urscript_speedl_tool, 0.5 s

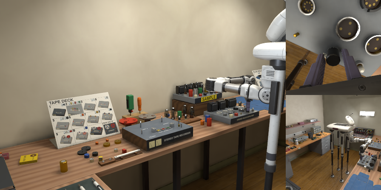R 780 528 1887, 0 100 0, 26 0 96, 33. Base. Camera 610, -1 21 98, 100 3 0

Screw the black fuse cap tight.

speedl(in_tool([0.000, 0.000, 0.000, 0.00, 0.00, 0.00]), a=5)
rq_move(212)
set_base([0.000, 0.000, 0.000])
